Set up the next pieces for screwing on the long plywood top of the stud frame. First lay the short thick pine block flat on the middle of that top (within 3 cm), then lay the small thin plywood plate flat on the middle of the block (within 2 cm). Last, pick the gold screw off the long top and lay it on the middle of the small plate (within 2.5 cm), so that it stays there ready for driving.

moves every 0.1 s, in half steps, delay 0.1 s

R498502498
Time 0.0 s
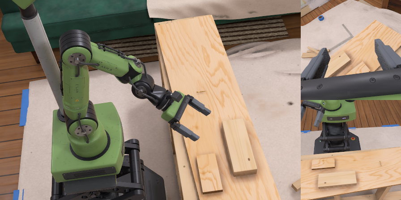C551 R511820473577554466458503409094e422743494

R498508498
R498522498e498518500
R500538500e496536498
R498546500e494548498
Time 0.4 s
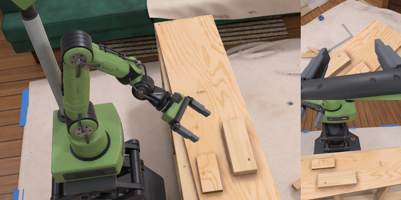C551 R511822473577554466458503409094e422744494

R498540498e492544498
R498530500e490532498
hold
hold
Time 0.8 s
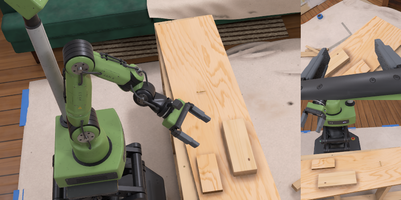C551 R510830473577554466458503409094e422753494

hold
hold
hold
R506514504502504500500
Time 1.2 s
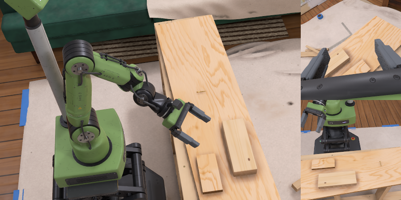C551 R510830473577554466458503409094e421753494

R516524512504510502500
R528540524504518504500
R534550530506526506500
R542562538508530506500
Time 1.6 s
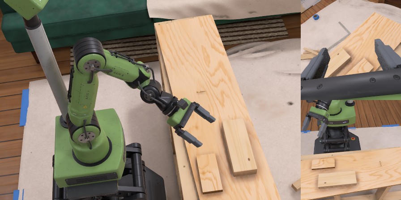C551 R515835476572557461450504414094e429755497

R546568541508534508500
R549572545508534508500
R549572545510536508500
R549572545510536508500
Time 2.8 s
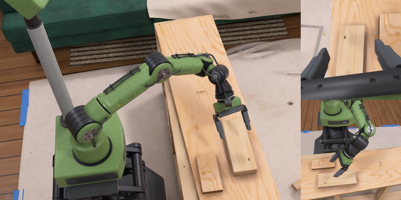C551 R543879502520575437404503473094e475809530

R516562522508524504500
R508550512506516504500
R502536502504512502500
R500518496
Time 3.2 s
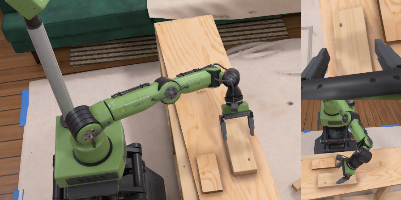C551 R546891506507578438401500489094e480838527

R500506496502502500500
hold
hold
R502514492
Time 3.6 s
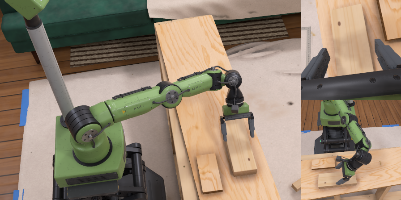C551 R546893506506579439400500490094e481841524

R502528486
R502536484
R500534488
R500530490
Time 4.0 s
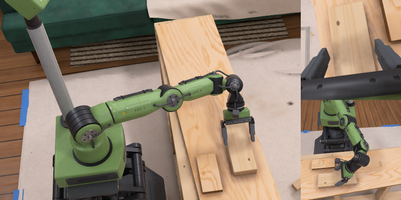C551 R547898504506579439400500491094e482844522

R498528492
R500516494
hold
hold
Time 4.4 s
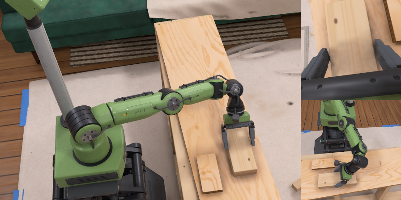C551 R547902503506579439400500491094e482847521

R498502500500498500460
R498502500500498500460
R498500500500500500460
R498500498
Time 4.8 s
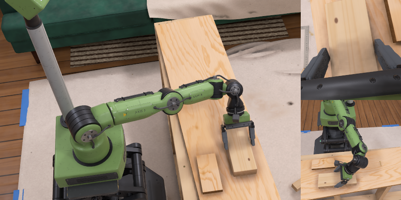C551 R547902503506579439401500490094e482847521

hold
R498502498502500500490
R498502498502500500490
R498502498500500498490
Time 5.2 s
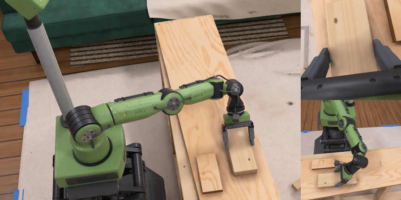C551 R547902503506579439400500490089e482847521

hold
hold
R498502498500500500500
Re500504496
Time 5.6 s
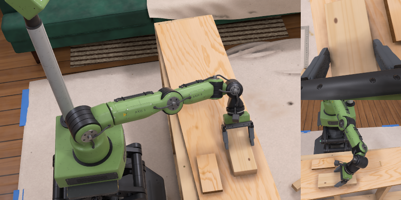C551 R547902503506579439400500490089e482846521

hold
hold
R498486498e498478512
R496470504e496456524
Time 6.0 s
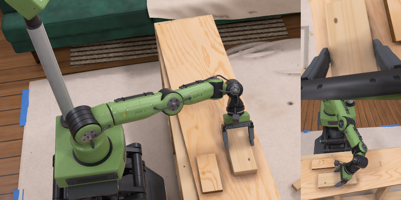C551 R547902503506579439400500490089e482847521

R486452522e488440540
R470450542
R457464564500502500500
R445486581500504500500
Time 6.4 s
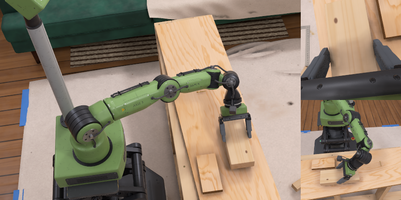C551 R543894509506579439400500490089e480837528

R441502591
R441506589500502500500
R449510577e472518540
R459514562500502500500
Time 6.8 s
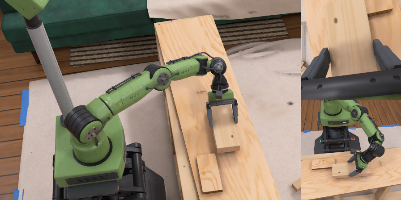C551 R532894527505579439400500492089e472834540

R470520540
R482520522
R492514508
hold
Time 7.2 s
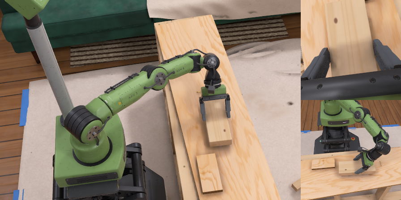C551 R527898535504579439400500493089e469839544

hold
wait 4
R496498496
hold
hold
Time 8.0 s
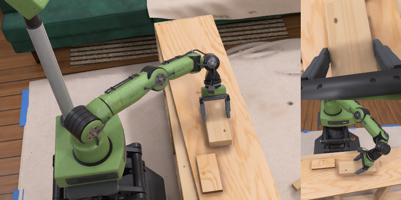C551 R527898535504579439400500493089e469839544

hold
R498508500
R498516500
R498520498
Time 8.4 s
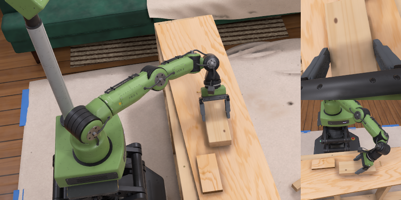C551 R527899535504579439400500493089e469839544

R498518500
hold
hold
hold
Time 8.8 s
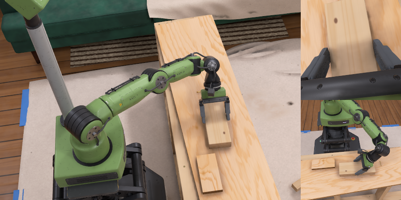C551 R527902535504579439400500493089e469842543

R498502498500500500510
hold
hold
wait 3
R498486498
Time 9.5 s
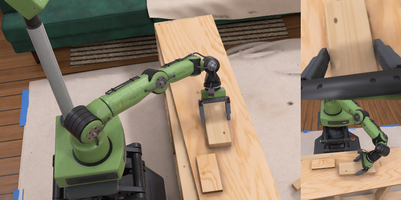C551 R527902535504579438400500493094e469843543

R498470496
R496450486
R494444468
R487458436498500498500
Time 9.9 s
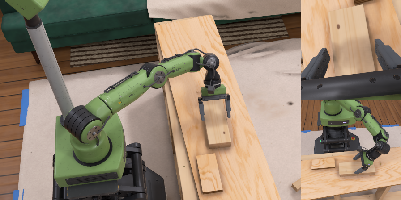C551 R527895534504579439400500493094e469836544

R481482408496500498500
R475496392494498500500
R475500390494498500500e525424446
R475502392494498500500
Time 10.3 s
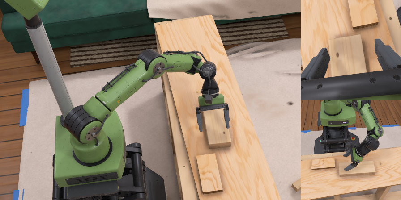C551 R523891515505577437400500492094e469816541

R477504392494498500500
R477506392494500500500
R477510396496500500500
R481514408496500500500
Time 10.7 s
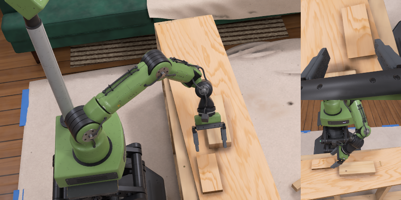C551 R518892494506574434400500491094e474805529

R483516424496498500500
R487518448
R492518470498500498500
R496514486
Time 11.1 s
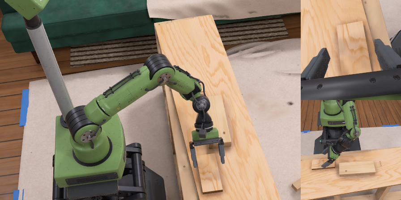C551 R515895480507573432400500490094e477803521

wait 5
R500502500
hold
hold
hold
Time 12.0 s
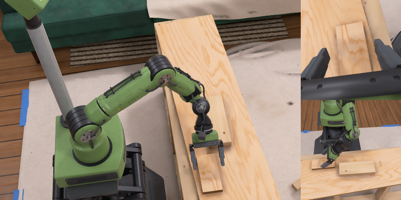C551 R515897479507573432400501491094e478804521

R500514494
R500528492
R500538488
R500540488
R500536488
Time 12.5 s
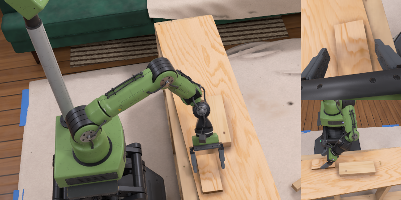C551 R515901478507573432400500491094e479807520

R500526492
R498514494
hold
hold
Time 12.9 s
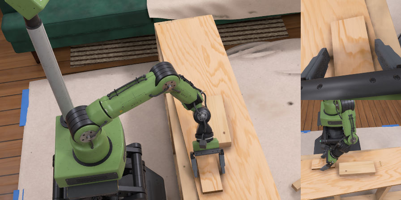C551 R516907476507573432400501491094e481812520

R500502500500500500460
R500502500500500500460
R500502498500500500460
hold
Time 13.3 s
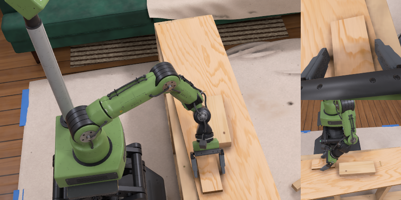C551 R516907476507573431400500491094e481812520

hold
R498502500500500500460
R498502500500500500490
R498502500500500500490
R498502498500500500490
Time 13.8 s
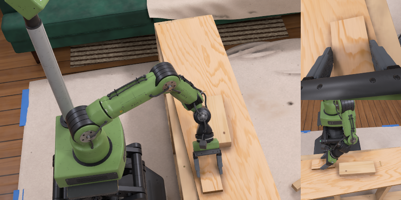C551 R516907476507572431400500491074e481812520

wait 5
R500484498
R500466502
R502444512
R504434528
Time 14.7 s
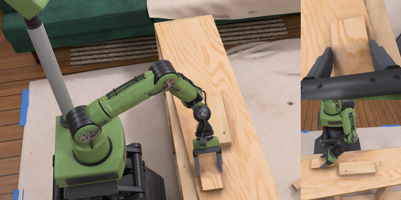C551 R516902477507573432400500491074e480809520

R511444558
R515466588
R519484606500502500500
R519492610
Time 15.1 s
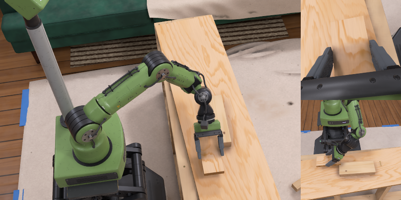C551 R518892491506573432400500491074e475804526

R519496608500502500500
R519496608
R521498608500502500500
R521498606
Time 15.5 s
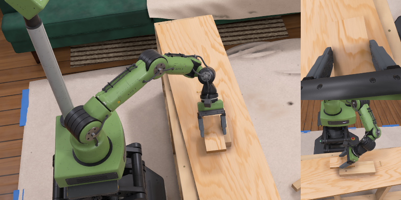C551 R523891513505573431400500493074e470816540

R519504598502500498500
R515510580
R509516550500500500500
R504520526
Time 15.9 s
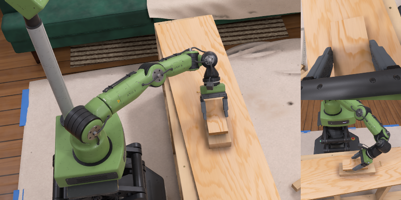C551 R526891533505573432400500493074e467837546

R502514508
hold
hold
hold
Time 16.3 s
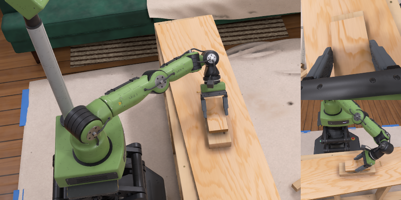C551 R527894535505573431400500493074e469843542

hold
hold
R498500496
R498500494
hold
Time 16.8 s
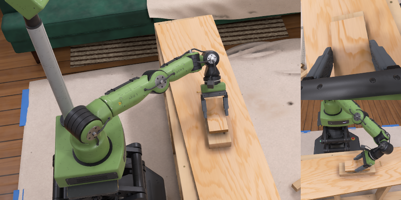C551 R527894535505573432400500493074e470843542

hold
hold
R498508500
R498516500
R498520500
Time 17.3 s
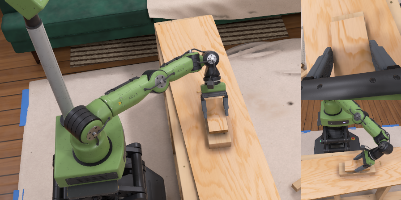C551 R527894535505573432400500493074e470843542

R498516500
R496510500
hold
hold
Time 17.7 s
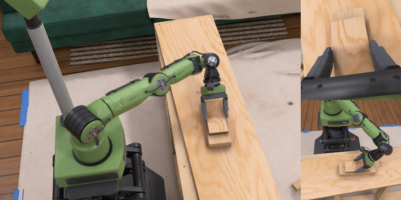C551 R527897535505573431400500493074e470846541

hold
R498502498500500500520
hold
hold
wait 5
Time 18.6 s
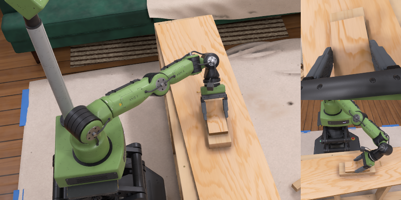C551 R527897535505572431400500493080e470846541

hold
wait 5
R498502500
hold
hold
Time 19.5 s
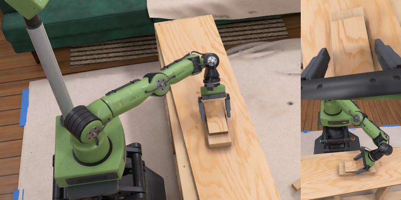C551 R527897535505572431400500493094e470846541

R498500498
hold
R498496498
R498482498e494468514
R498466500500498500500e486446524
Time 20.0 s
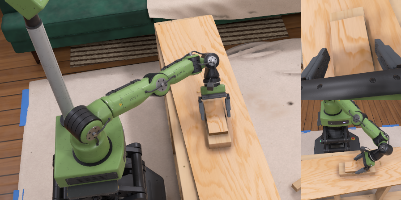C551 R527897535505572431400500493094e470846541

R496454512500488500500
R492456520500478498500
R488470530498468498500
R486488536498462498500
